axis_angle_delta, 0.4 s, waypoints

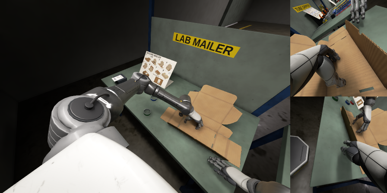R 408 -224 898, -14 -21 -97, 56 79 -25, 39, tips 30 105 101, 29 155 105, 5 166 110, -19 156 105. L 627 47 868, 1 0 -100, -25 97 0, 72, tips 12 -8 134, 25 -94 135, 5 -97 135, -12 -97 131. Base. Camera 110 53 1567, 51 48 -71, 69 -73 0

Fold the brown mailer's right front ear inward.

right position: 3.7 -5.1 -1.4; rotation: 0.04 -0.01 1.00 14.8; thumb: 0.0 0.0 0.0; index: 0.0 0.0 0.0; middle: 0.0 0.0 0.0; ring: 0.0 0.0 0.1
left position: -0.5 0.3 -1.6; rotation: -0.33 0.94 -0.05 0.8; gripper: 7.1; thumb: 0.0 0.0 0.0; index: 0.0 0.0 0.0; middle: 0.1 0.1 0.0; ring: 0.0 0.0 0.0
base: 0.0 0.0 0.0
